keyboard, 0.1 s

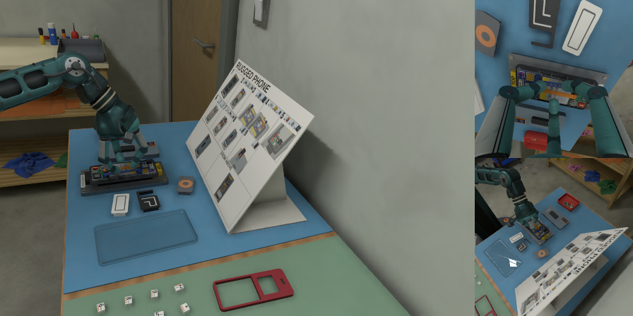R -237 442 707, 5 99 9, -100 5 -5, 30, tips 0 -24 153, 20 12 153, -20 12 152. Base. Camera 498, 5 49 87, 100 -9 0

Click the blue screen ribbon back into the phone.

> a2 w1 e2 j2
